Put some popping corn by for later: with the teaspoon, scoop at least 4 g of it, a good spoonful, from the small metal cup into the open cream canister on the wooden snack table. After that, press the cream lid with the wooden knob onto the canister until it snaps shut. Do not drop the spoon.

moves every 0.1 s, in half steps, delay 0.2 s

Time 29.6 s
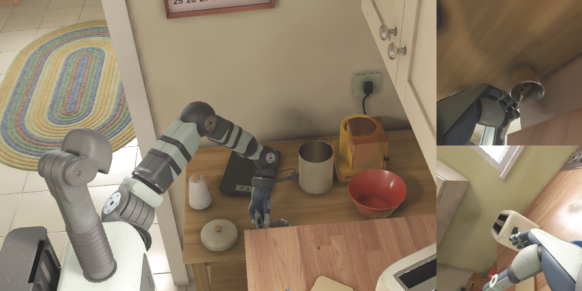C540 R518741416535487593587541473081t513490603i518589604m503590605r489590602e445724320 L499814528502521402533408481000t513466604i520454605m506456604r492464547e463724546

L487504498512504465500
L487504498512502465500
L488504496510502466500
L491504496510500466500
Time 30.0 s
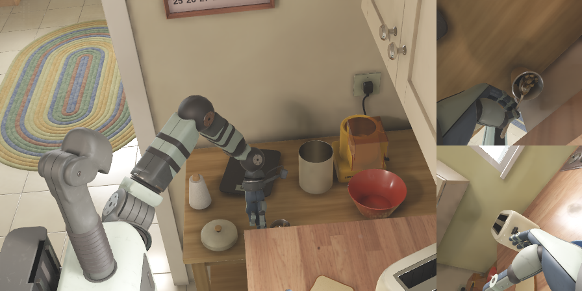C540 R518741416535488593587541473081t513490603i518589604m503590605r489590602e445724320 L497815528506529405504404471000t513466604i520454605m507456604r492464547e462716543

L492502498510500466500
L492500498510500466500
L495498499509500469500
L496498498505500481500
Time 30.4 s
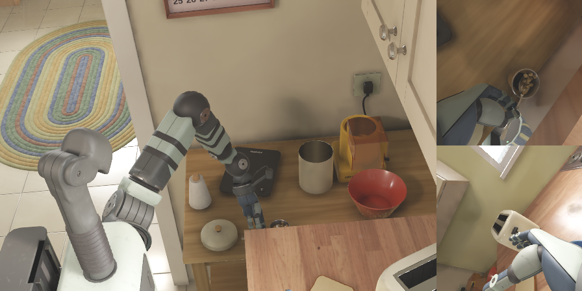C540 R518741416535488593587541473081t513490603i518589604m503590605r489590602e445724320 L495816528514534407480409464000t513465604i520454605m507456604r492464547e459714544

L497498499502500492500
L499500498
hold
hold
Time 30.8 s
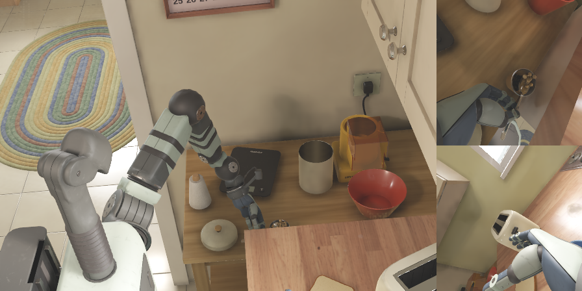C540 R518741416535488593587541473081t513490603i518589604m503590605r489590602e445724320 L495816528519535408468414461000t513465604i520454605m507456604r492464547e458714545

hold
hold
hold
hold
